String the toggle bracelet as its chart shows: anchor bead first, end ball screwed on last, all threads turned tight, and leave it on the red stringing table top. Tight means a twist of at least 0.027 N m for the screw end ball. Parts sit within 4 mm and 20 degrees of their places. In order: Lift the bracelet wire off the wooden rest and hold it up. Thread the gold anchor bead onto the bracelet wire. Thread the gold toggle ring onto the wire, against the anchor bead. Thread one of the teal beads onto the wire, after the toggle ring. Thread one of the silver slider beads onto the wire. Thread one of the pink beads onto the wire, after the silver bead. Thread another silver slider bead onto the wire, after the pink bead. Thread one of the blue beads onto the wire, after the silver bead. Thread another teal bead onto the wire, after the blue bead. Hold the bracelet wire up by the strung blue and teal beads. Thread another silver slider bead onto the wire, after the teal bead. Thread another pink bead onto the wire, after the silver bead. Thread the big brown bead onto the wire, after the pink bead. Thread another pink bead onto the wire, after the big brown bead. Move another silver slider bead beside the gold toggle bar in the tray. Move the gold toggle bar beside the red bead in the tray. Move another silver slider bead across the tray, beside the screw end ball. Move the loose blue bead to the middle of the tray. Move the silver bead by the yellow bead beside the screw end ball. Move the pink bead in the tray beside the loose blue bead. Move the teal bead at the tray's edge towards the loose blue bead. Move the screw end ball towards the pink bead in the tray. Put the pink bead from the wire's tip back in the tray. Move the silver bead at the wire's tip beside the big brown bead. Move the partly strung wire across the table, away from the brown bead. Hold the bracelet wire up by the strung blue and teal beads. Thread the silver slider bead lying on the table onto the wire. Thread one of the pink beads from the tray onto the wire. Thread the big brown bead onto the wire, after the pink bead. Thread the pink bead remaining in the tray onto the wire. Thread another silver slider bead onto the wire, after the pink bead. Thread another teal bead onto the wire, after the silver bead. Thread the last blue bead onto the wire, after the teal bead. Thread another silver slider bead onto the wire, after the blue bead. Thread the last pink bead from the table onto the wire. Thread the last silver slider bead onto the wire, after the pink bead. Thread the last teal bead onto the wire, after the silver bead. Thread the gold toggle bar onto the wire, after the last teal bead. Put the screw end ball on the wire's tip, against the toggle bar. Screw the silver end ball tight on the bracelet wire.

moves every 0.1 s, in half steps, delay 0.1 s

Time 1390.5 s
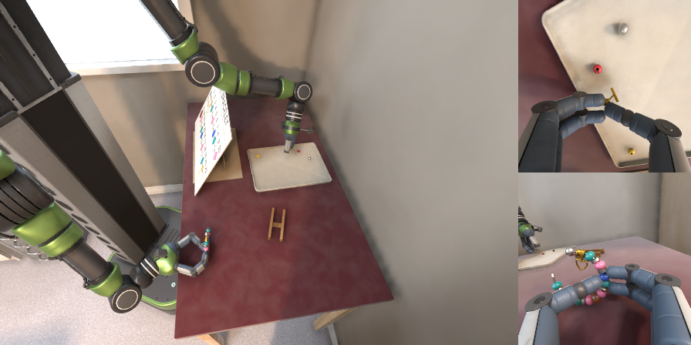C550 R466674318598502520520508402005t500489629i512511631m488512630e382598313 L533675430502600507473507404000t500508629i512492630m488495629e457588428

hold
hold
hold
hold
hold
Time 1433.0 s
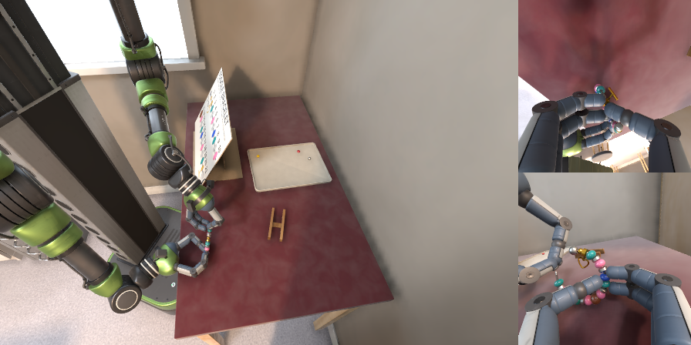C550 R466674318598502520520508402005t500489629i512511630m488512630e383598313 L464668334514594469592476468000t500508629i512492631m488495630e411597434

hold
hold
Rt500504497i500497499
hold
L501500502
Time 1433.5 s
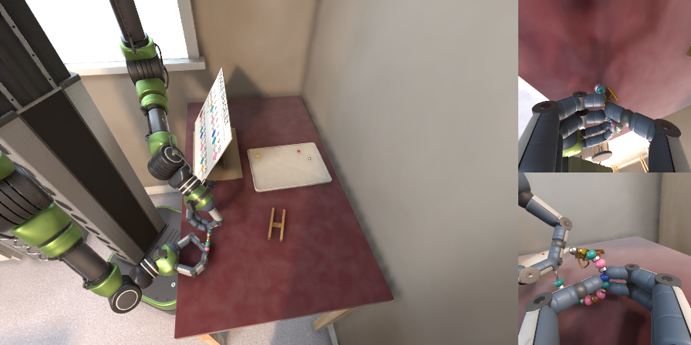C550 R466674318598502520520508402005t500489629i512511630m488512630e383598313 L464668334514594469592476468000t500508629i512492631m488495630e411597434

L503500500
L504502502
L503504500
L501506502
Rt500502500m500496498 L498506501
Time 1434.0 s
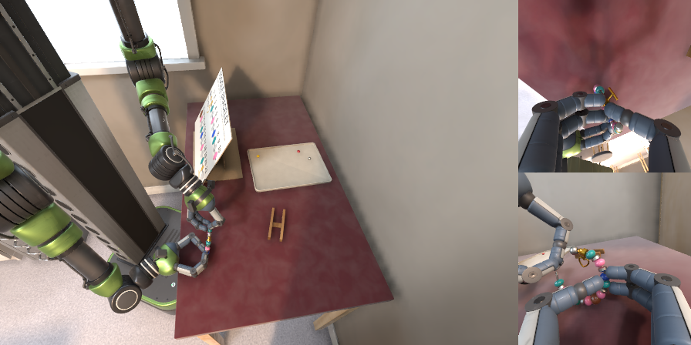C550 R466674318598502520520508402004t500490628i512510630m488512630e383598313 L465669334514594469592476468000t500508629i512492631m488495630e411597434

L497506503
L497506503
hold
hold
Rt500501500
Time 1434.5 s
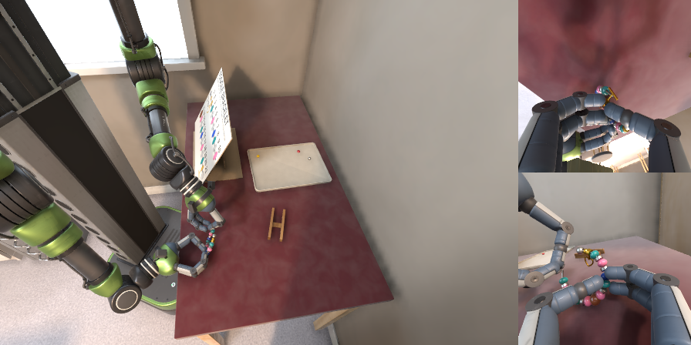C550 R466674318598502520520508402003t500490629i512508629m488512630e383598313 L465670334514594469592476468000t500508629i512492631m488495630e411597434

hold
hold
Rt500502499m500498500
Rt500502499i500499500
Rt500500501i500501501m500502502
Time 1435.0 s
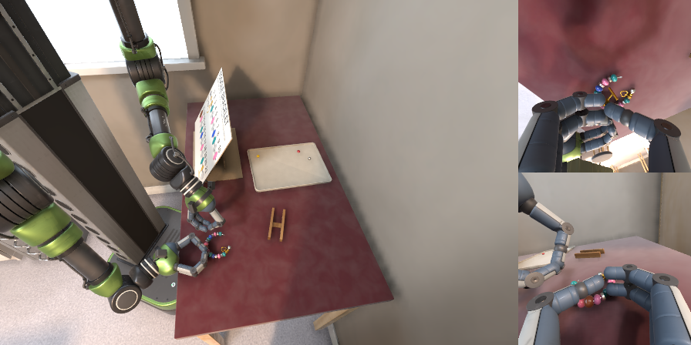C550 R466674318598502520520508402000t500491629i512508629m488509628e383598313 L465670334514594469592476468000t500508629i512492631m488495630e411597434

Rt500503501i500497501m500497501
Rt500503501i500496501m500496501
hold
Ri500499500m500499500
Rt500504498i500498499m500498499
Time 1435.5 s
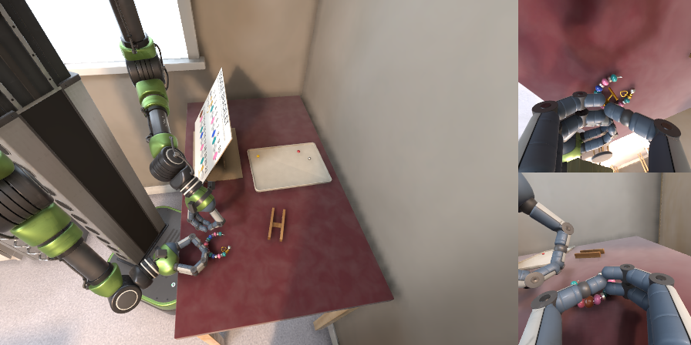C550 R466674318598502520520508402000t500494629i512505631m488506631e383598313 L465670334514594469592476468000t500508629i512492631m488495630e411597434

Rt500506497i500496498m500496498
Rt500506496i500496497
Rt500502499i500498499m500499499
Rt500499500i500499500m500500501
Rt500500501m500499500
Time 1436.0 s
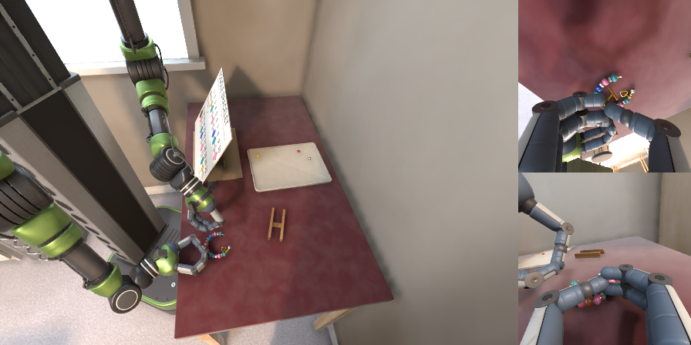C550 R466674318598502520520508402000t500496628i512504630m488505630e383598313 L465670334514594469592476468000t500508629i512492631m488495630e411597434

Rt500501500m500499500
hold
Rt500501499
hold
hold
hold
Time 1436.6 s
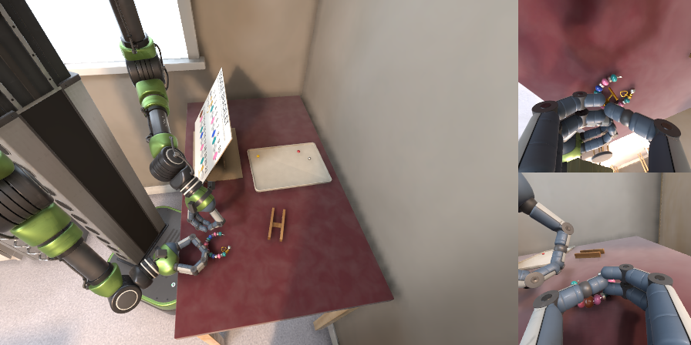C550 R466674318598502520520508402000t500495629i512504631m488505631e383598313 L465670334514594469592476468000t500508629i512492631m488495630e411597434

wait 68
L498488501501494502500
L497476503505486503500
L495464507508478507500
L495472507508480507500
hold
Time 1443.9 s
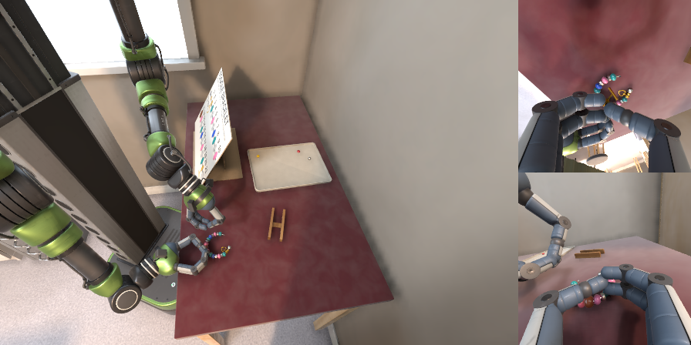C550 R466674318598502520520508402000t500495629i512504631m488505631e383598313 L465667334514595472594478474000t500508629i512492631m488495630e411597433

L497492503
hold
hold
hold
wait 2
R500494500494496502500m500500499
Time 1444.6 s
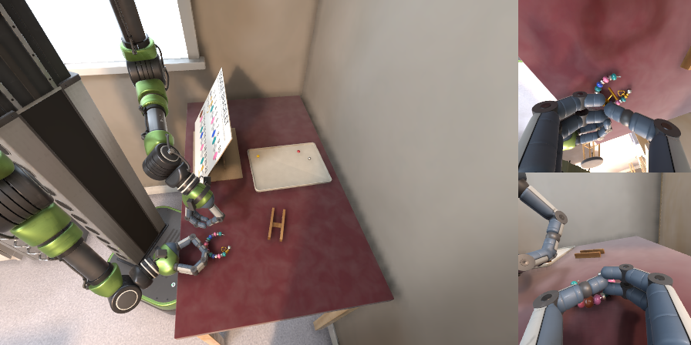C550 R466674318598502520520508402000t500495629i512504631m488505631e383598313 L464665335514596474595480478000t500508629i512492631m488495630e412597433

R503490503487490506500t500497500i500503500m500503500
R509486505478482510500t500491500i500508500m500508500
R515484509473476514500t500489500i500511500m500510500
R522486511468472518500
R527488514467470519500t500495500
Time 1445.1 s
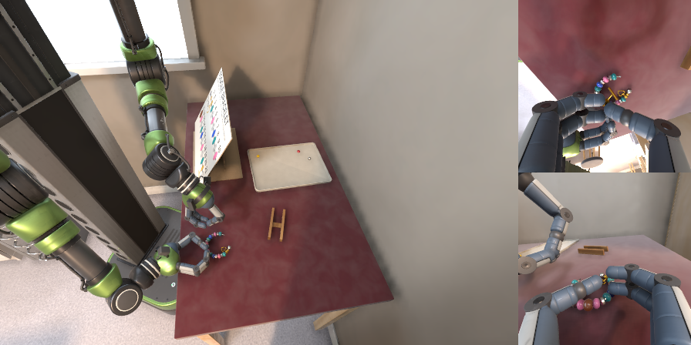C550 R467672318596508527527501404005t500488629i512510631m488511630e378598317 L464665335514596474595480478000t500508629i512492631m488495630e412597433

R531492516464470519500
R531496516464470519500
R528498516464470519500
R527500514465470520500
R523500512465470520500
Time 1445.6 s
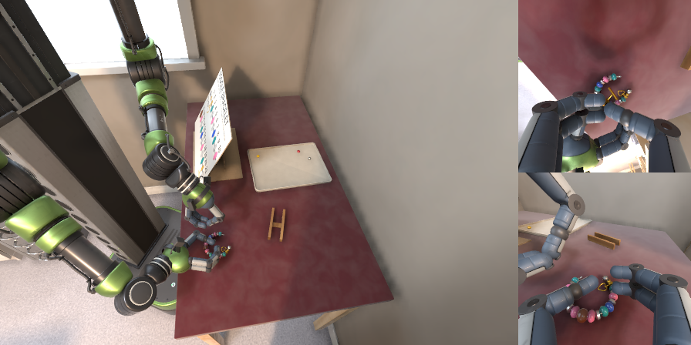C550 R472672322587527541546484413015t500483629i512515631m488515630e376598318 L464665335514596474595480478000t500508629i512492631m488495630e412597433

R519502511465468520500
R515500509465468520500
R513500507467468519500
R515500506466470522500
R513500507466470522500
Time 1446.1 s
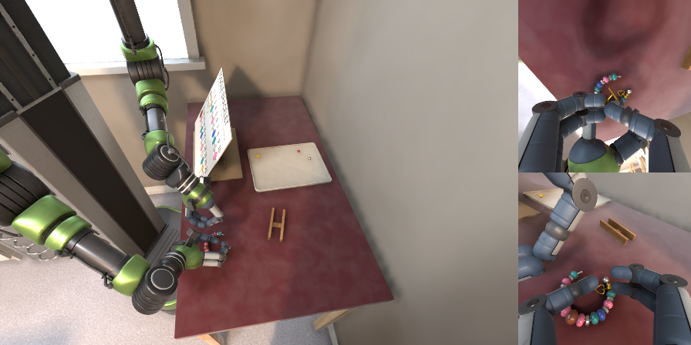C550 R476673324571550549567473431015t500483629i512516631m488515630e379598316 L464665335514596474595480478000t500508629i512492631m488495630e412597433

R518500506466468522500
R519502508468468521500
R522504508469468522500
R522508508469468522500
R519510508474472518500
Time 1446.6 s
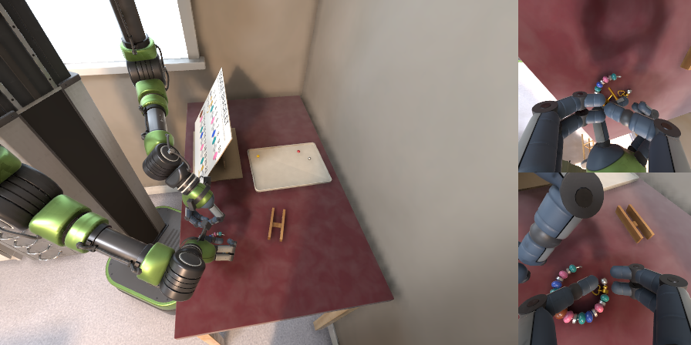C550 R479674325552570549583471453015t500483629i512516631m488515630e387597313 L464665335514596474595480478000t500508629i512492631m488495630e412597433

R512512506478478515500
R505508503488486510500
hold
hold
hold
